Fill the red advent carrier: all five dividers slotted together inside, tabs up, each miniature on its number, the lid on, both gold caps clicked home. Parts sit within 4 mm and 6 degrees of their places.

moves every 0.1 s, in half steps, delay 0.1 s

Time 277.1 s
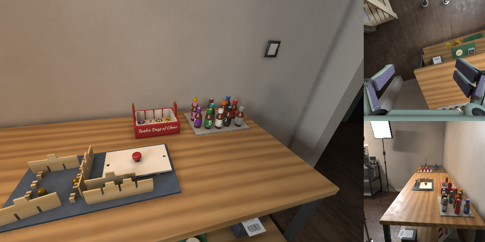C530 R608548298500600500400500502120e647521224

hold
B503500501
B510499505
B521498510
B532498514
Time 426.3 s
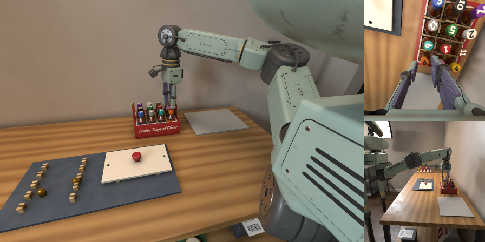C530 R491567408500600500453499588030e571521368

R485488465498460499500
R482510459498460499500
R479520449500462500500
R474524442500460500500
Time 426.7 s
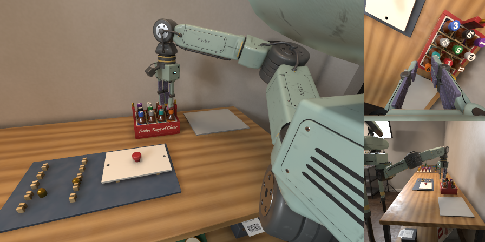C530 R488565402500600500432500574030e570521368

R474524439500460500500
R471524439500462500500
R473522440499462502500
R473522440497460501500
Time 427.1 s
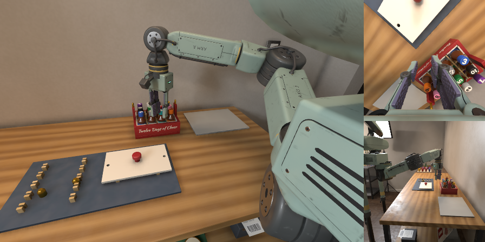C530 R481571387500600501412500548030e569523369

R474524442498460499500
R473524440500460500500
R473524440500462500500
R474522439500462500500
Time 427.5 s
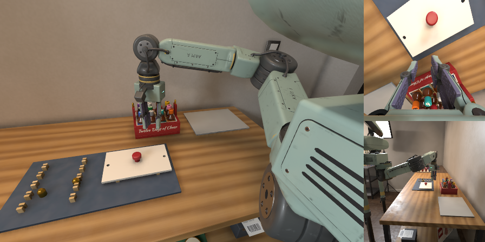C530 R476575377500600500403500524030e566526371

R472524438498460499500
R473524440497460501500
R473524440499460502500
R475522444500464500500
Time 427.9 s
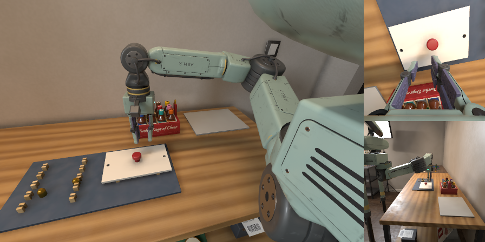C530 R470581362500600500400500491030e560529373

R481518453500470500500
R487510469500480500500
R495504487
hold
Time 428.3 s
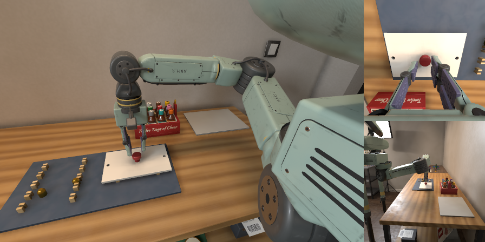C530 R466584353500600501404500472030e554531374

hold
R500500500497500501510
hold
R500500500500500500500
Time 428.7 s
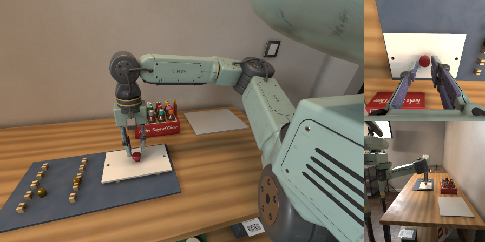C530 R466584353500600499404500472032e554532374

hold
R500502500
R500516500
R499532502
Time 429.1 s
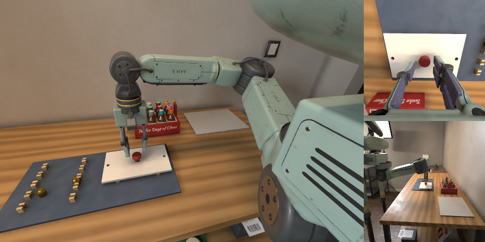C530 R466584353500600500404500472040e554532374

R499540502500502500500
R500536500
R498522499
R500508500
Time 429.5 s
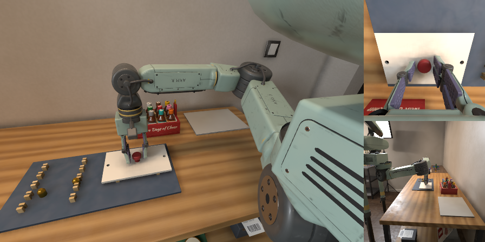C530 R466591354500600500404500473040e554535375

hold
hold
hold
R500500500499500502479
hold
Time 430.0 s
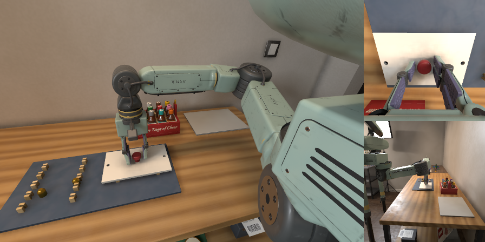C530 R466592354500600500404500473040e554535375

hold
hold
hold
hold
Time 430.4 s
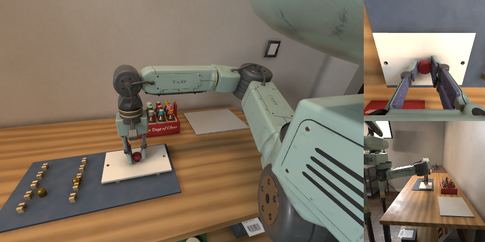C530 R466592354499600499404499473028e554536375

R500494500
R500466500
R501434503
R503412514
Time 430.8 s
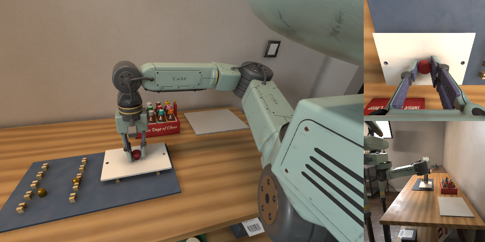C530 R466588354499600499404499473028e554535375

R503412531
R507428558
R510446582
R511460594501500498500
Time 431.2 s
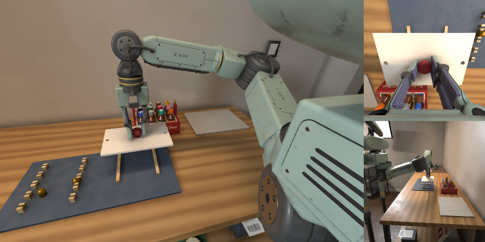C530 R467571363499600499404499473028e555528373

R510464596501500498500
R511464597
R511464597
R511468597
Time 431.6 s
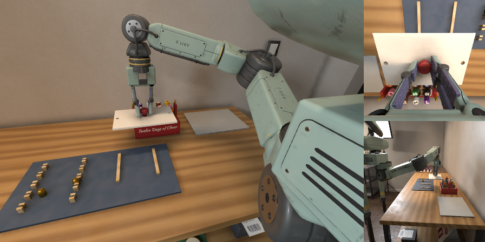C530 R469563383500600498404499473028e556526372

R510474599
R509490600
R510504599
R509514586
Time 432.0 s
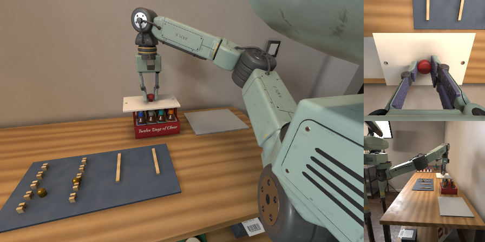C530 R472559404500600498404500473028e552526372

R507514565
R502508533
hold
R499500502
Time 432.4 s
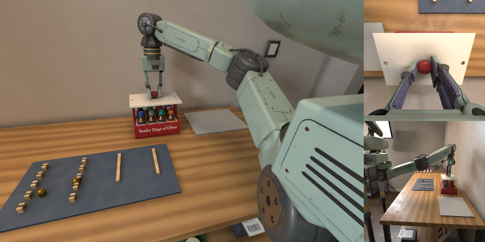C530 R473561415500600499404500473028e548527373

hold
R500502500
R500508500
R499516502
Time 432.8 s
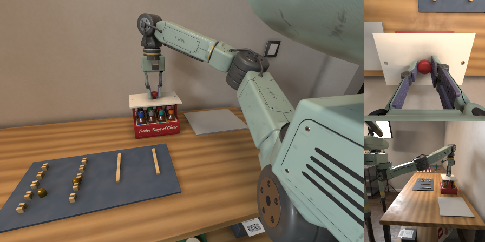C530 R473562415500600500404500473028e548527373

R499520502
R500520500
R500520500
R500520500
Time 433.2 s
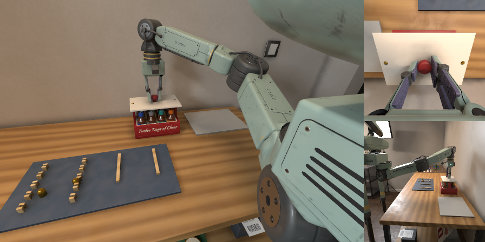C530 R473565415500600499404500473028e549529373

R500512500
hold
hold
R500500500500502500510
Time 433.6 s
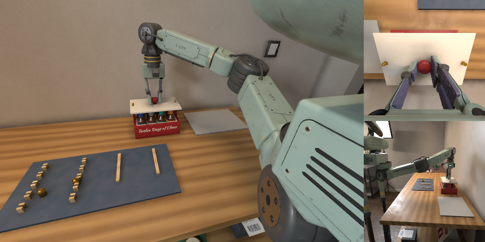C530 R473568415500600499404500473028e550531374

R500500500500502500507
hold
hold
R500484500
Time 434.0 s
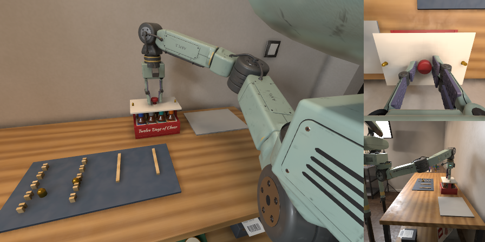C530 R473568415500600499403500474035e550531374

R500454500500502500500
R495432494500512500500
R486424481500526500500
R478444468500534500500
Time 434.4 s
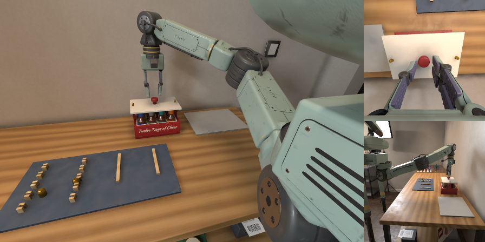C530 R472558415500600499402499480035e547526373

R474480460501536498500
R466510450501538498500
R457526439500540500500
R450532427500540500500
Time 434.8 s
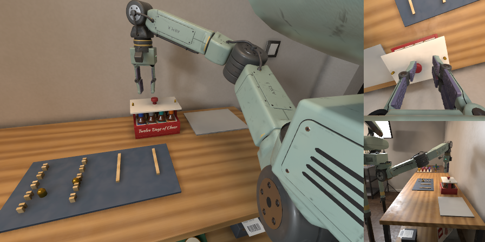C530 R466554405500600500400500507035e545522371

R448532424499538502500
R450530425499538502500
R450532425499540502500
R450532425500540500500
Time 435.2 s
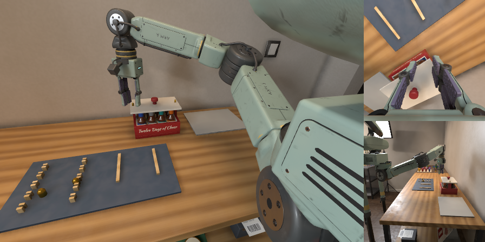C530 R455561389500600500406500535035e542523371

R448532424498540499500e464492493
R448530426498538499500
R450530425499538502500
R448530424499540502500
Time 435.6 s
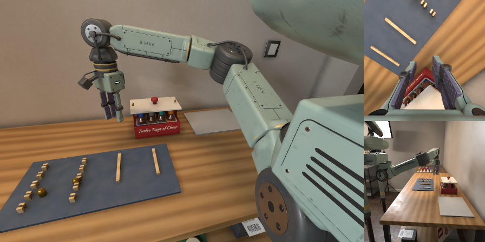C530 R444568373501600500420500560035e534521370

R448530426500540500500
R448532426500538500500
R448532424499538502500
R448532424499540502500e443526491
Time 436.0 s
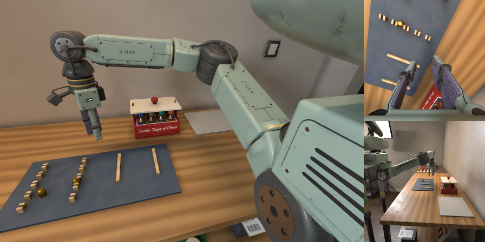C530 R433575357500600500440500580035e524521367

R448532424500540500500e439530487
R448532426500538500500e440518481
R448530424502540501500
R449530422501540503500
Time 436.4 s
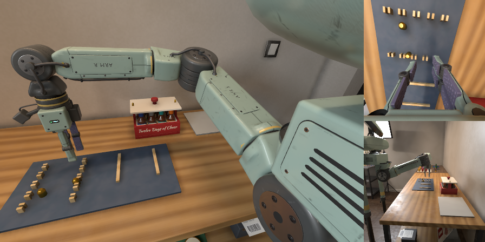C530 R422582341500600500466500594035e511525364

R450530425499540502500
R452530431499536502500
R459524443500530500500
R473516462500520500500
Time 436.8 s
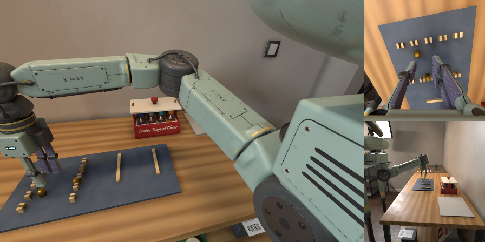C530 R412588326500600500492500600035e498526357

hold
hold
hold
hold
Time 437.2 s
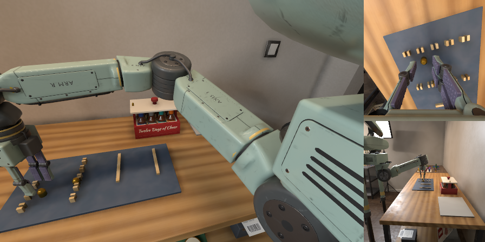C530 R409589322500600500499500600035e494527354

R501514498500500500495
R501530498
R501538498
R501534498501500503500
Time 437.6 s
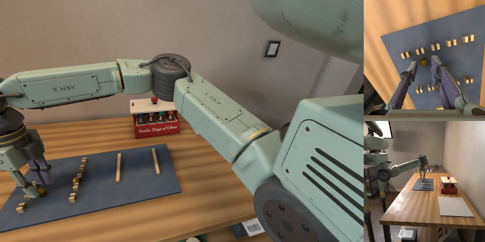C530 R409593322500600500499500600030e494528354

R501520498
hold
hold
R500500500500500500470
hold
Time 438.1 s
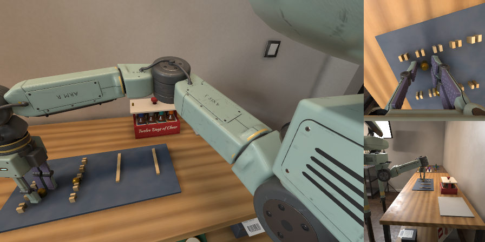C530 R410597322499600500499500600030e494530355

hold
hold
hold
hold
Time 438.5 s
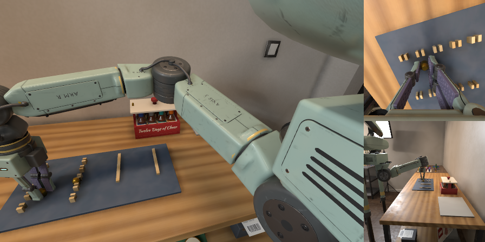C530 R410597322499600500499500600016e494530355

R501496503
R507474514
R515450532
R527448557
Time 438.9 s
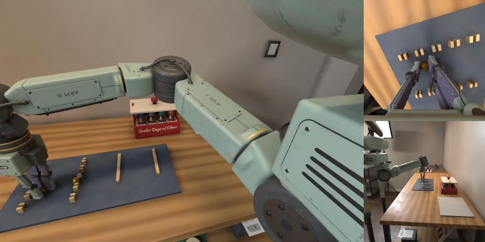C530 R410595323499600500499500600016e495529356

R538458579
R542466591
R544466592
R545468591
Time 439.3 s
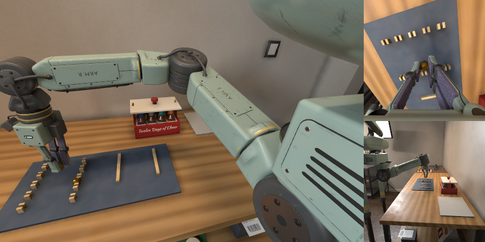C530 R417585338499600500499500600016e506525361

R545468591
R543466590499500497500
R543466594
R542466591
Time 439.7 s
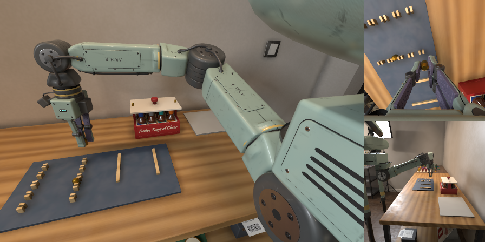C530 R427578358499600500499500600016e517523366

R543468590
R543466590
R543468590
R543468590
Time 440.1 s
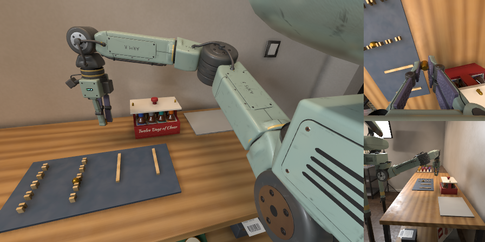C530 R436571377500600500499500600016e525522368

R543468590
R541468589
R541468589
R536472575
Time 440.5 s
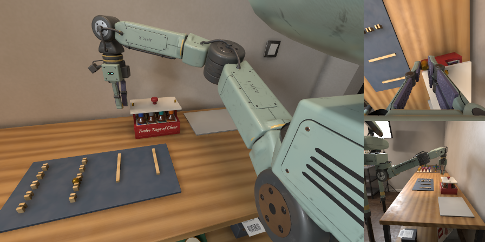C530 R445564397500600500499500600016e529521368

R527478557
R515488532
R505496511
hold
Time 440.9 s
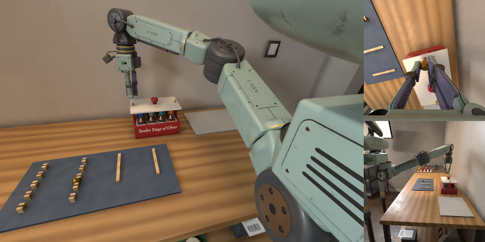C530 R451559409500600500499500600016e529520368

hold
hold
hold
R498518499
R499534497
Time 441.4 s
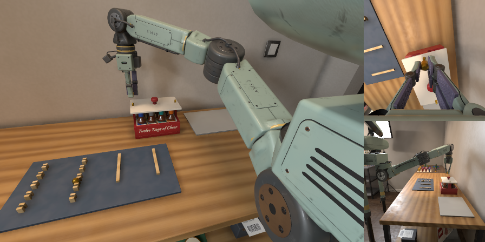C530 R451559409500600500499500600016e529520368

R501538498
R500530500
R500524500
R500522500
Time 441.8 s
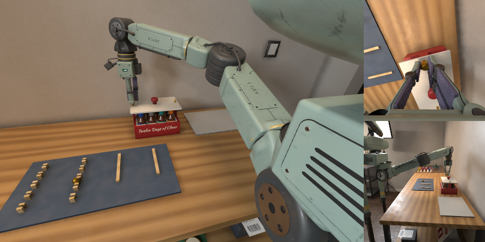C530 R451566409500600500499500600016e531523370

R500514500
hold
hold
R500514500
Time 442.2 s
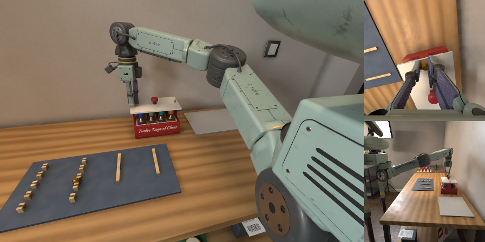C530 R451568409500600500499500600016e531524370

R500522500
R500522500
hold
hold
R500510500
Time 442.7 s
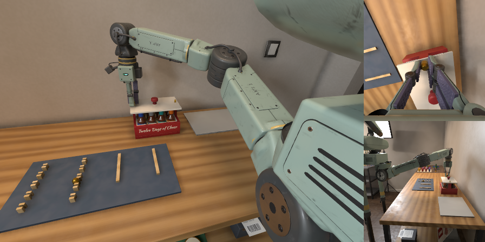C530 R451569409499600501499499600016e532524370

R500500500
R500498500
hold
hold
R498498499500500500514
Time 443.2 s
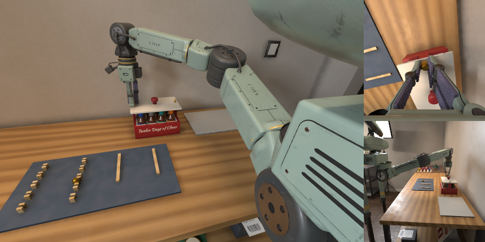C530 R451569409500600500499500600016e531524370

hold
hold
hold
hold
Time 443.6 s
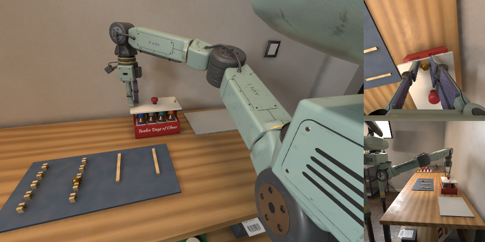C530 R451568409500600500499500600029e531524370

hold
R500484500500496500500
R500458500500492500500
R501448484500482500500
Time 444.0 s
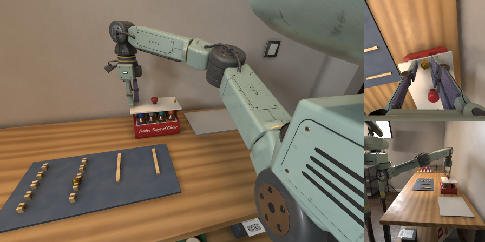C530 R451566409500600500497500600030e531524370

R502466458500470500500
R498490438500464500500
R493504425500462500500
R487514423500462500500
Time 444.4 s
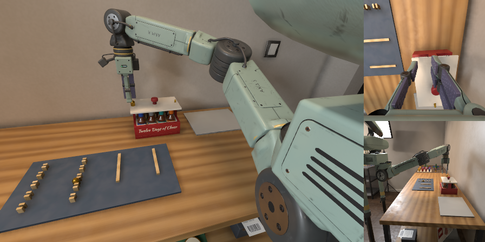C530 R451560399500600501476499597030e533520369

R484522434498462499500
R480526440498462499500
R475530437497462501500
R474530434497462501500
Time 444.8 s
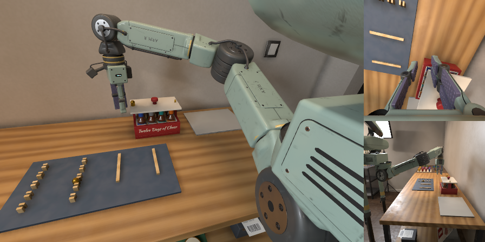C530 R447565385500600501450499586030e535521370

R474532432500460500500
R473532433500462500500
R474532432500462500500
R476532435500462500500
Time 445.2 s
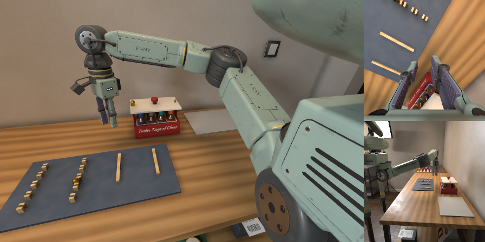C530 R441572370500600500427500569030e531524370

R474532432498460499500
R474532432497460501500
R473530433499462502500
R474530434500462500500
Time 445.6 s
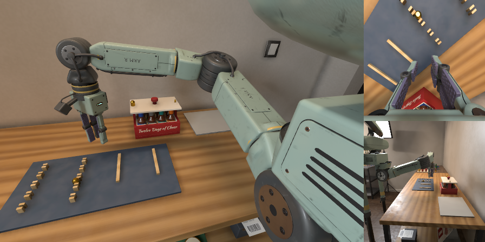C530 R436578356500600500411500545030e526528370

R474532432500460500500
R474532432500460500500
R474530434500462500500
R477528438500464500500
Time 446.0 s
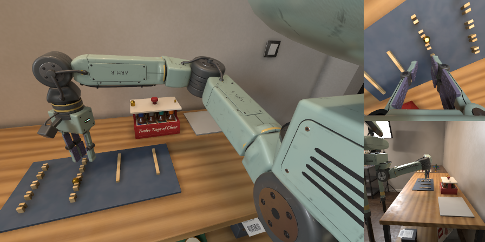C530 R431585342500600500402500517030e518531369

R482524449497470501500
R488516465497480501500
R496508485500492500500
R499502497
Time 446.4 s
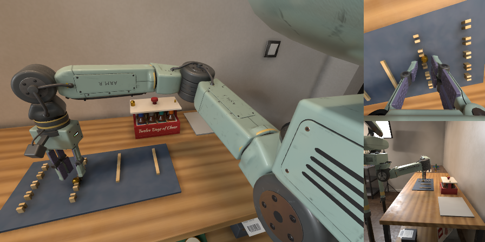C530 R427589332500600499400500498030e511534367

hold
hold
R499514502
R500530500
R500538500
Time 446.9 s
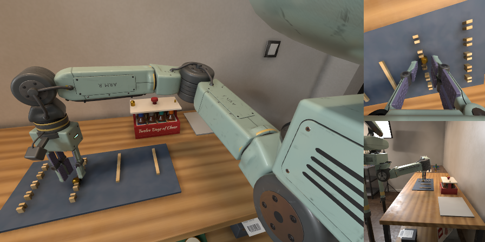C530 R427591332500600500400500499030e511535367

R500532500
R500520500
R500506500
hold
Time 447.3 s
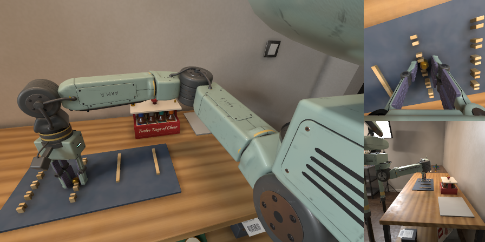C530 R427597332500600500400500499030e510538367

hold
R500500500500500500470
hold
hold
hold
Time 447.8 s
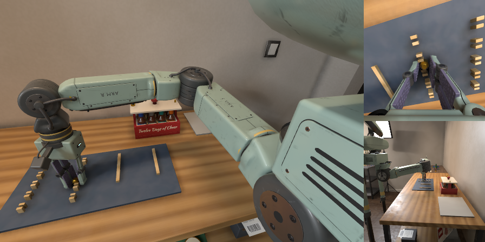C530 R427597332500600500400500499020e510538367

hold
hold
hold
hold
